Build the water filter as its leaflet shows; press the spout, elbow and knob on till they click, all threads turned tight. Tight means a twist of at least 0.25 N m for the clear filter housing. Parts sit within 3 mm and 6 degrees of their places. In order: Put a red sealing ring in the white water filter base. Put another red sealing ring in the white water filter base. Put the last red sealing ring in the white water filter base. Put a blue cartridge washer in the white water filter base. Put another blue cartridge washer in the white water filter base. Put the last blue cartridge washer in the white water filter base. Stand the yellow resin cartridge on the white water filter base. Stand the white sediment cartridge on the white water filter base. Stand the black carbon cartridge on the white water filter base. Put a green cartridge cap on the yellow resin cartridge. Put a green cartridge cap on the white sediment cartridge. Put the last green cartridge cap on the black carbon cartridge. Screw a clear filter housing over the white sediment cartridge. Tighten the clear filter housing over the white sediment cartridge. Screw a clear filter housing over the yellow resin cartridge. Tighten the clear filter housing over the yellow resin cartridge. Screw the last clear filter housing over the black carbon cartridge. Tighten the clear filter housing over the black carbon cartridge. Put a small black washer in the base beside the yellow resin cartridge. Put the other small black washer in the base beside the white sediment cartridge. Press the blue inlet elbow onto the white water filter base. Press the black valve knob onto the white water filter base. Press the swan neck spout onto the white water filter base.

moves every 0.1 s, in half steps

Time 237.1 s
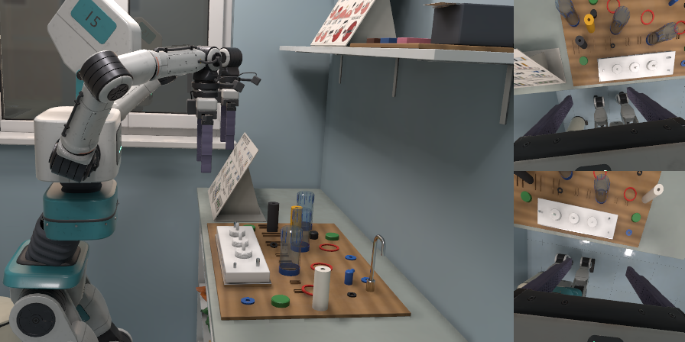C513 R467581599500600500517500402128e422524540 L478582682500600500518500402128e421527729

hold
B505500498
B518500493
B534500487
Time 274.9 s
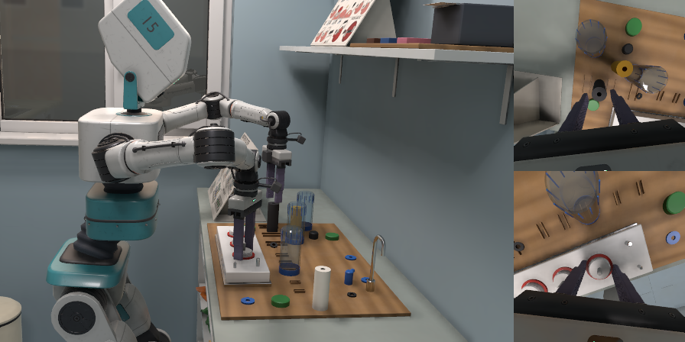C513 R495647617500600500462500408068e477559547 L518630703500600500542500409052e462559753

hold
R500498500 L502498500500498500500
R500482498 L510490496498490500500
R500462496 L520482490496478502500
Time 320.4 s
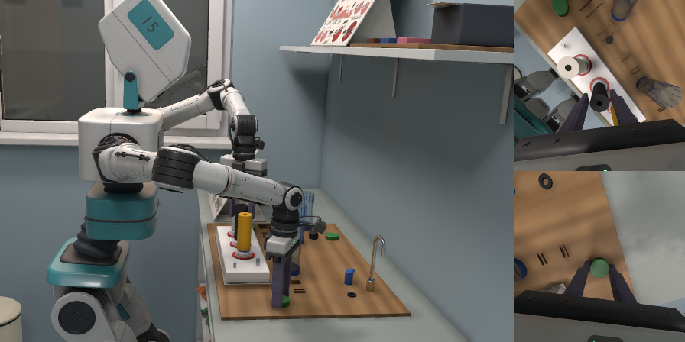C513 R519657566500600500466500406044e460568526 L492627639500600500592500461050e472545710

hold
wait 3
R496480506 L500478500
R492458514498500498500 L500452502
R486436530498500496500 L500426512502500500500
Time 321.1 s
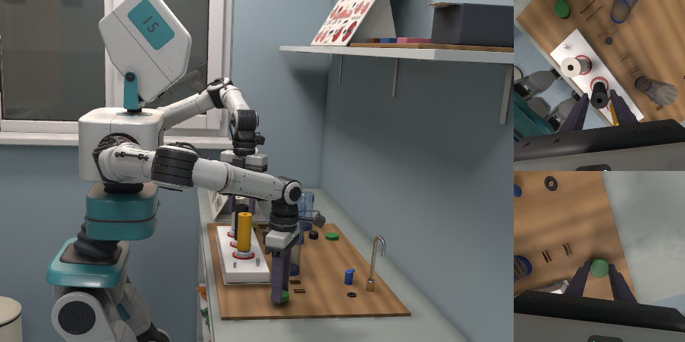C513 R518653568501600500466500406044e459566525 L492622639500600500592500462050e471543710

R478424546498500496500 L502416528504502498500
R472420556498502496500 L506434560508506496500
R468422564498502494500e502462512 L509468592510510494509
R466424568496502494500 L511504606512510494500
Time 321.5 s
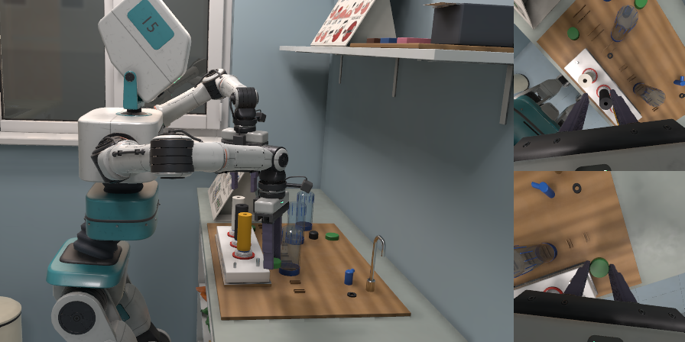C513 R513638578505600498465500406044e458560526 L493608649503600504591499459050e467537720

R466428570496502494500 L511528606514510492500e480498568
R464432572498502494500 L511544600514508494500e482506564
R462434574498502492500 L511552596512508494500e486516560
R462438576498502492500 L511560594512508494500e488520558
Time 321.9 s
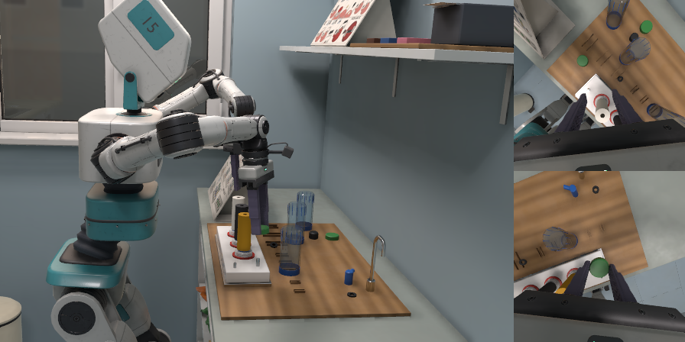C513 R505622594511599495463500407044e461550533 L496615672509599513588498452060e463538735

R460446578498502494500 L509566592512508494500e488524552
R460458582498500492500 L508570586512508496500e488526550
R462476580498500492500 L508572582512508496500
R472504556500502494500 L506576574510508496500
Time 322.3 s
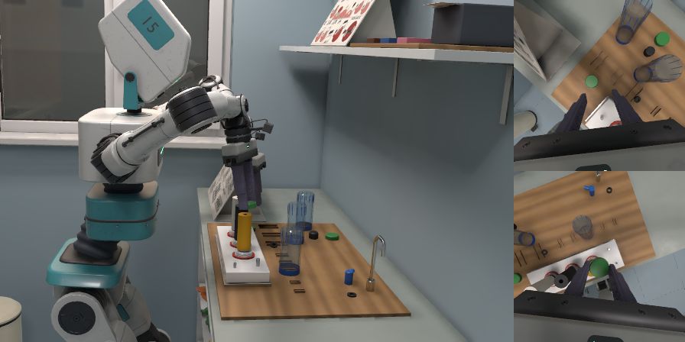C513 R496610613518598492462500407044e466539546 L498632694515597521584499446059e461545746

R486526530 L506576564508506496500
R496522510 L504564544506504496500
R498508502 L502548524504502498500
L500526510
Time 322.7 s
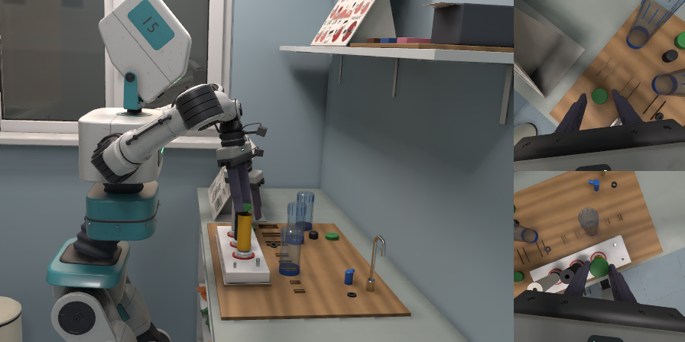C513 R494614617519598492462500408044e468538549 L499646704517595525582500443059e461552751

hold
hold
R502500500498500500500
hold
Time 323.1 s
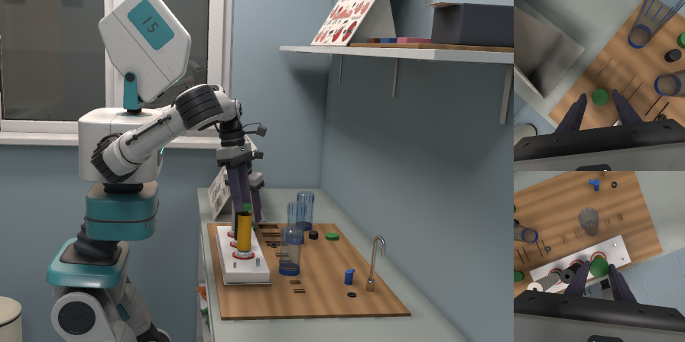C513 R494614617519598492462500408044e469538549 L499648705518595525582500443059e461552751

hold
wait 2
R500500498
hold
hold
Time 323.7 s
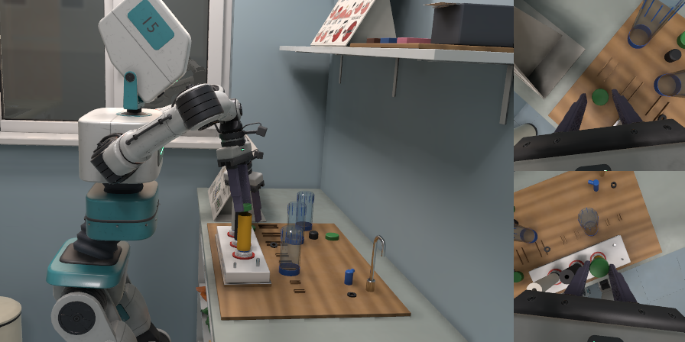C513 R494614617519598492462500408044e469538549 L499648705518595525582500443059e461552751

hold
R500506500e498496500
R500512500
R500514502
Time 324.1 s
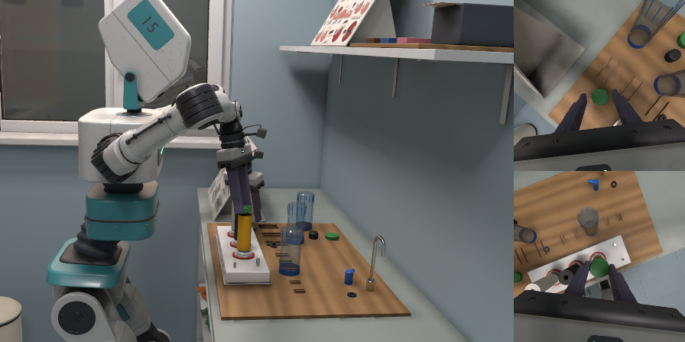C513 R494616617519598492462500408044e469538549 L499648705518595525582500443059e461552751

R500512502
R502506498
R506500496
R506500498
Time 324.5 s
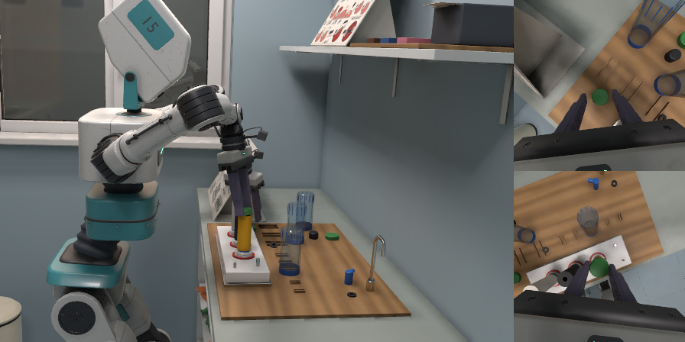C513 R494617617519598492462500408044e469539549 L499648705518595525582500443059e461552751

R506500498502500502500
R504502498504500508500
R502504500506500514500
R500508500508500520500
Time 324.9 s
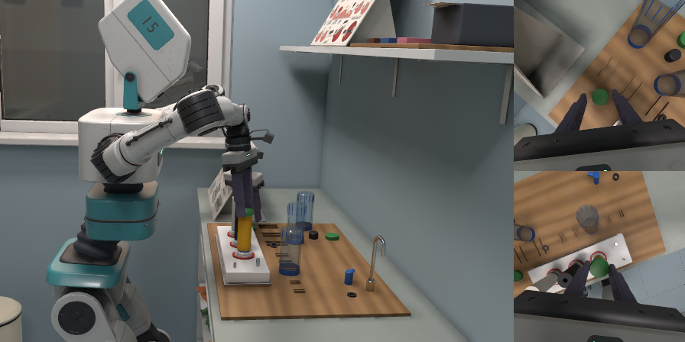C513 R495618617511599495462500408044e469541548 L499648705518595525582500443059e461552751

R500508500510500524500
R498510500508500518500
R498510502504500508500
R498506502
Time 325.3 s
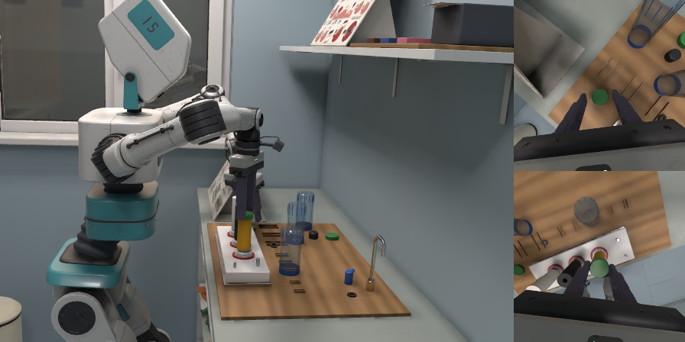C513 R495619617500600500462500408044e471545546 L499648705518595525582500443059e461552751

hold
hold
R500502500500500502514 L502510500
L504520502
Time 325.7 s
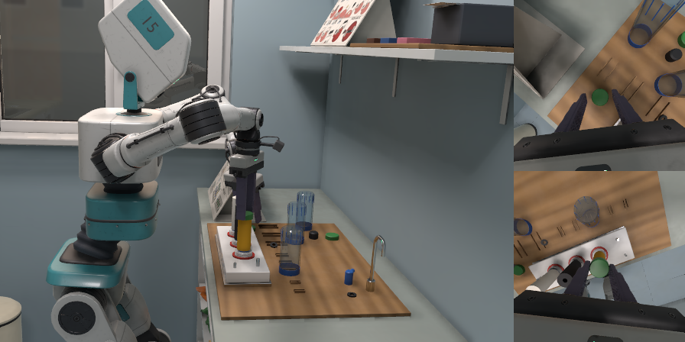C513 R495619617500600500462500408044e471546546 L499649705518595525582500443059e461553751

L502528502
L500534500
L500530498e510510492
L500522500
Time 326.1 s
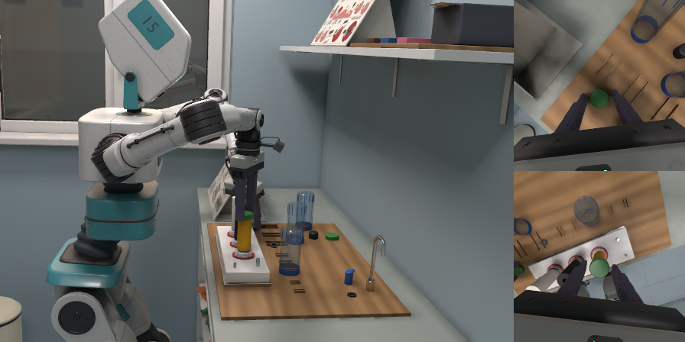C513 R495620617499600500462500408058e471546546 L499656705517595525582500443059e463556749

L500510500
hold
hold
L500500500500500500475
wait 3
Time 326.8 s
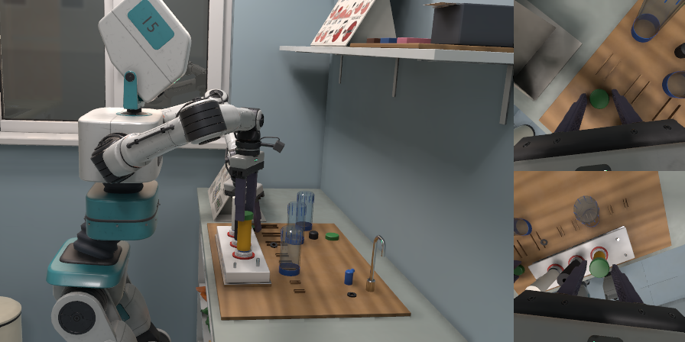C513 R495620617499600500462500408058e471546546 L499657705518595525582500443059e464556749

hold
hold
hold
hold
R506480498500498500500 L500478498
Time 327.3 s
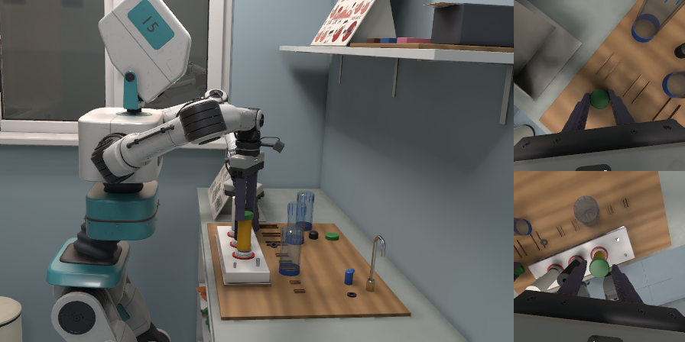C513 R495620617499600500462500408058e471546546 L499657705518595525582500443044e464556749

R516460494500494500500 L500454494
R544454488500486500500e496488506 L496430482498500502500
R574456480500478500500 L494414470496500504500
R590468475500474498500 L492408458496502504500
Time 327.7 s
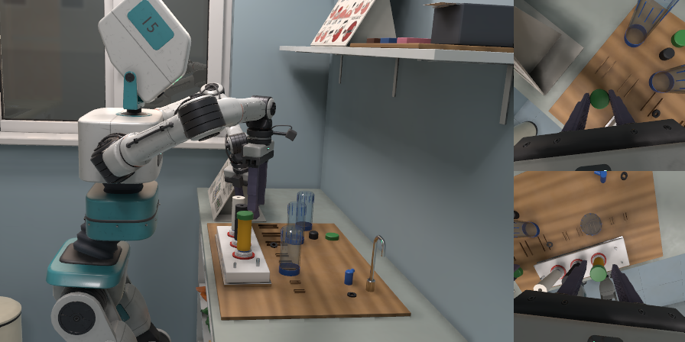C513 R505610614499600500471500404058e471544547 L498642701517596524582500443044e461549750

R592484475500472498500 L490410446494502504500e494456474
R576496478498476498500 L488416434494502506500e500458466
R554502484498484498500 L486422428492502508500e504464462
R528502492 L484428422490502508500e506470458
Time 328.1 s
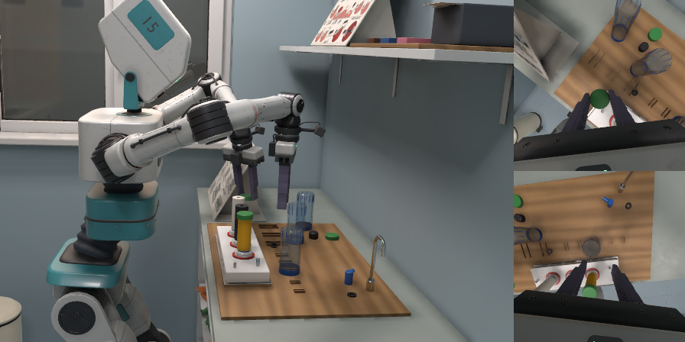C513 R521608610499600500488500401058e475546551 L496623687513597519581501441044e460540743

R508500498500498498500 L484434416490502506500e508474454
L484446412490502506500e512482448
L483464412488502508500e516488448
L488494434492502506500
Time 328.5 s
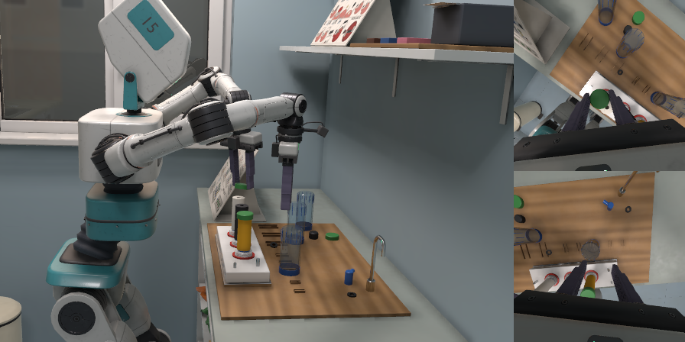C513 R522608609500600500489500401058e475547551 L492611670509599512580500440044e463536731

L494518460494502502500
L498518482
hold
hold
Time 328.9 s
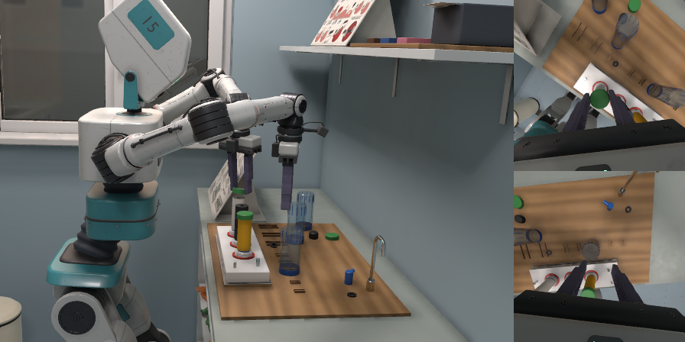C513 R522608609500600500489500401058e475546551 L491613662507599508579500439044e465537728

hold
L500508502500500502500
L500514502
L500514500
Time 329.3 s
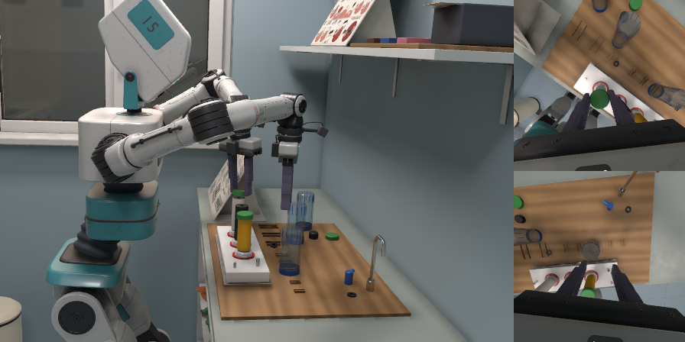C513 R522608609500600500489500401058e475546551 L491615662506599508579500439044e465538728

L500512500
L498506498
L496502496
L496500494
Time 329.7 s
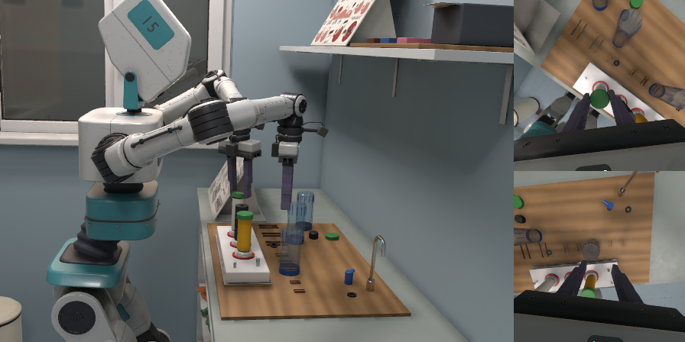C513 R522608609500600500489500401058e475546551 L490616662506599508579500439044e466538728

L496500494
L498500496506500494500
L500504500512500490500
L500506500518500486500
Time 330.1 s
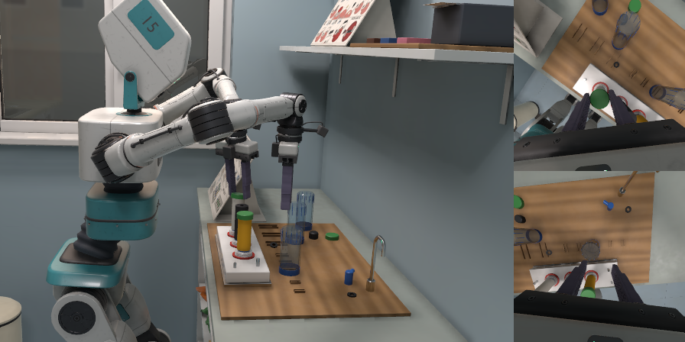C513 R522608609500600500489500401058e475546551 L490617661511598514579500439044e466537724

L500506500522500484500
L500508500516500488500
L500510502508500494500
L502506502
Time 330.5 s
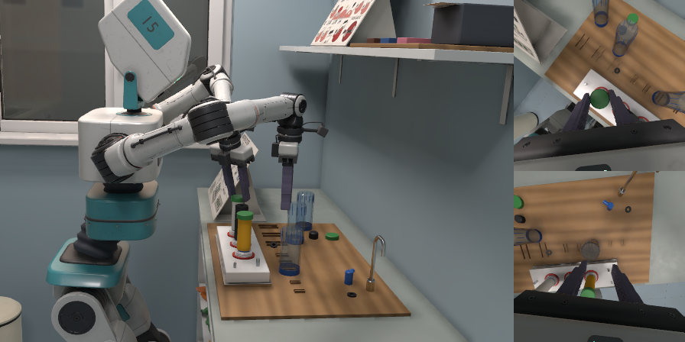C513 R522608609500600500489500401058e475546551 L490619661519595524579500439044e465534716

hold
hold
L500502500500500500514
hold
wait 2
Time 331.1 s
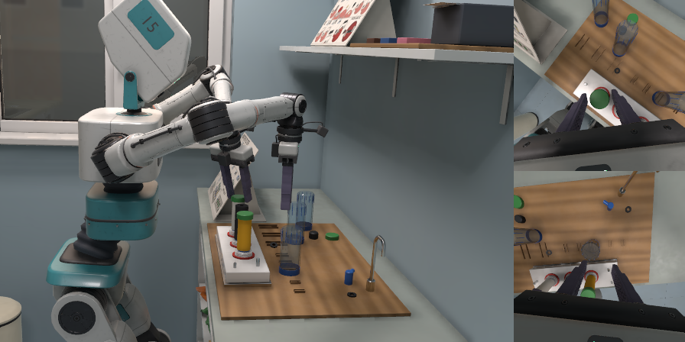C513 R522608609500600500489500401058e475546551 L490619661519595524579500439058e466534716

hold
hold
L502490500498498500500
L506470502498494498500
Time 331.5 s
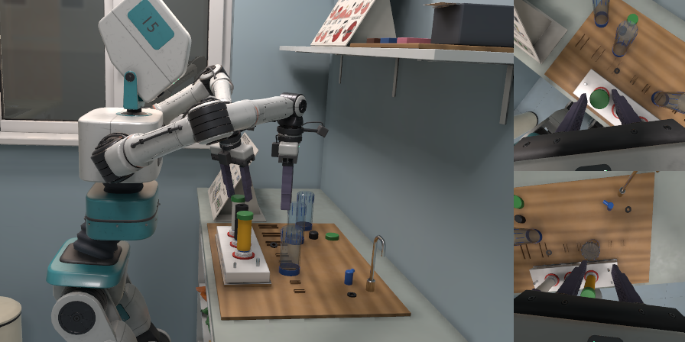C513 R522608609500600500489500401058e475546551 L490617661518595524580500440058e465534717

L524454510496482494500
L548446520490460488500
L570452528482442484500e482484522
L586468534478430480500
